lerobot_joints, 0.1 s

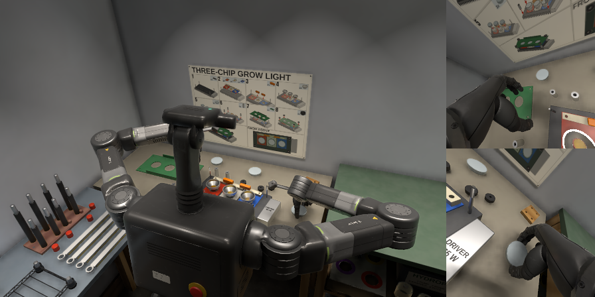R joints 90 53 -97 120 -138 70 -101, 499 -193 18, 0 0 -100, 100 -2 0, 56, tips 15 9 124, 24 80 125, 6 80 126, -10 40 66, -21 39 60. L joints 107 52 -92 108 60 -89 84, 553 268 153, 0 0 -100, -88 -48 1, 67, tips 15 -5 124, 24 -88 126, 6 -88 125, -10 -40 66, -22 -39 60. Torso joints 190. Base. Camera -409 -324 896, 76 37 -54, 39 -92 -7
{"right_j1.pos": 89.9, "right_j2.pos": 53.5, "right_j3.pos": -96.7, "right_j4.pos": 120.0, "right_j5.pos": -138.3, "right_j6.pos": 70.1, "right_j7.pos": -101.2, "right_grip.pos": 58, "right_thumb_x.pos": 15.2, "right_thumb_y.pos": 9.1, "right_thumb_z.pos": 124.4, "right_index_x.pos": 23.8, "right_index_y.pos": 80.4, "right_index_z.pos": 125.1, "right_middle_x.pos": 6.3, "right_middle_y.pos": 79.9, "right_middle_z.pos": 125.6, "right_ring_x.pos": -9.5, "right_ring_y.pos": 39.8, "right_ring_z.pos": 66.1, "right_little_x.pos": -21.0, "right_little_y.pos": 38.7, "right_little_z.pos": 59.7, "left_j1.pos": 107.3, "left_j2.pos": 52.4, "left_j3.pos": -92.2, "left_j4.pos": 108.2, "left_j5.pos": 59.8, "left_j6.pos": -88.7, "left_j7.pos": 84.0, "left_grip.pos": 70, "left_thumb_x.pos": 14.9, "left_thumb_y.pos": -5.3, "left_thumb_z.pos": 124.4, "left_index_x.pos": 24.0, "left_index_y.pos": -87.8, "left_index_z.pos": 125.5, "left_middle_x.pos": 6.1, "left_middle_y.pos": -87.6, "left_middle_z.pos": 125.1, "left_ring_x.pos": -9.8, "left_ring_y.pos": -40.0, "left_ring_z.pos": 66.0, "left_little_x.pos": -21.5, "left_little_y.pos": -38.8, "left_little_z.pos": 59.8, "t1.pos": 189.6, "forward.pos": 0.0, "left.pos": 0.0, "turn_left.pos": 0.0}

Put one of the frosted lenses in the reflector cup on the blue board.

{"right_j1.pos": 91.1, "right_j2.pos": 53.7, "right_j3.pos": -96.0, "right_j4.pos": 120.7, "right_j5.pos": -136.8, "right_j6.pos": 71.1, "right_j7.pos": -101.8, "right_grip.pos": 41, "right_thumb_x.pos": 15.2, "right_thumb_y.pos": 22.2, "right_thumb_z.pos": 123.4, "right_index_x.pos": 23.4, "right_index_y.pos": 75.2, "right_index_z.pos": 125.1, "right_middle_x.pos": 6.3, "right_middle_y.pos": 74.9, "right_middle_z.pos": 124.6, "right_ring_x.pos": -9.5, "right_ring_y.pos": 39.8, "right_ring_z.pos": 63.2, "right_little_x.pos": -20.0, "right_little_y.pos": 38.7, "right_little_z.pos": 56.7, "left_j1.pos": 107.3, "left_j2.pos": 52.4, "left_j3.pos": -92.2, "left_j4.pos": 108.2, "left_j5.pos": 59.8, "left_j6.pos": -88.7, "left_j7.pos": 84.0, "left_grip.pos": 70, "left_thumb_x.pos": 15.0, "left_thumb_y.pos": -5.4, "left_thumb_z.pos": 124.4, "left_index_x.pos": 24.0, "left_index_y.pos": -88.0, "left_index_z.pos": 125.5, "left_middle_x.pos": 6.1, "left_middle_y.pos": -87.7, "left_middle_z.pos": 125.2, "left_ring_x.pos": -9.9, "left_ring_y.pos": -40.4, "left_ring_z.pos": 65.5, "left_little_x.pos": -21.3, "left_little_y.pos": -38.8, "left_little_z.pos": 59.8, "t1.pos": 189.6, "forward.pos": 0.0, "left.pos": 0.0, "turn_left.pos": 0.0}
